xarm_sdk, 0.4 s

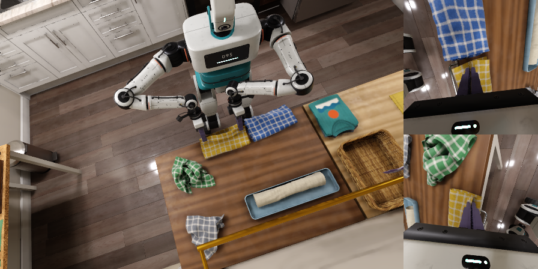R 384 -200 841, 45 5 -89, -88 -10 -46, 2. L 371 12 841, 45 6 -89, 89 10 45, 4. Base. Camera 798 -134 1976, -36 -6 -93, 20 97 -14
right.set_servo_cartesian([384.4, -199.9, 841.1, -152.9, -0.2, -83.5])
right.set_gripper_position(17)
left.set_servo_cartesian([370.9, 11.9, 840.8, 152.9, -0.2, 96.5])
left.set_gripper_position(29)
base.move(0.0, 0.0, 0.0)

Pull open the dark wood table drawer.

right.set_servo_cartesian([381.7, -195.8, 844.7, -166.5, -0.2, -83.4])
right.set_gripper_position(242)
left.set_servo_cartesian([367.6, 7.5, 844.6, 166.6, -0.2, 96.5])
left.set_gripper_position(242)
base.move(-0.2, 0.0, 0.0)
